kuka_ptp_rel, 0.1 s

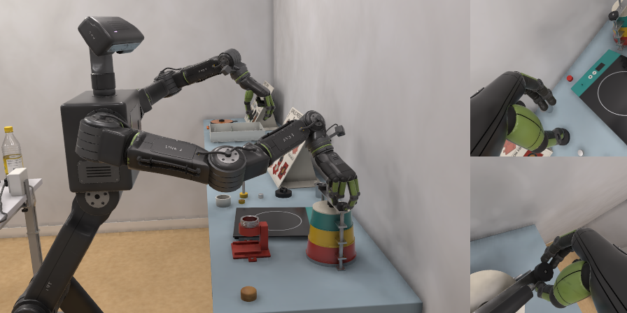R joints 75 14 -60 60 26 -104 85, 653 -189 193, -1 0 -100, 57 -82 -1, 28, tips 15 26 124, 24 69 125, 5 69 125, -9 40 61, -21 40 55. L joints 110 70 -88 106 -89 73 -162, 486 308 341, 0 1 -100, -94 34 0, 35, tips 15 -22 125, 24 -71 125, 6 -71 125, -10 -41 66, -21 -39 59. Torso joints 459. Base. Camera 310 -1429 664, 5 96 -26, 100 -6 -3

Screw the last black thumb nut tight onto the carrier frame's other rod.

R: PTP_REL {A1 -0.45, A2 3.73, A3 -0.60, A4 4.12, A5 3.68, A6 5.71, A7 -8.24}
L: GRIP(34.5)
